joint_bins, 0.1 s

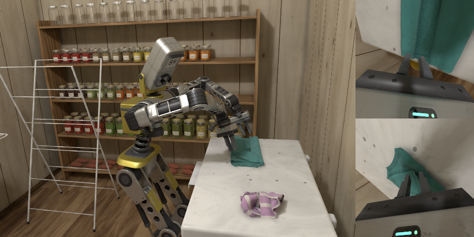R joints 110 -6 -115 90 -91 75 30, 445 49 907, 37 -18 -91, -82 41 -41, 23. L joints 108 71 -118 114 -109 61 -37, 474 331 897, 42 2 -91, -91 -6 -42, 24. Torso joints 368. Base. Camera 724 -1401 1535, -35 89 -30, 93 36 -4

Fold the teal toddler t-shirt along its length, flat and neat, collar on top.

130 147 133 138 134 124 117 59 133 132 131 133 137 138 120 57 128 128 128 128
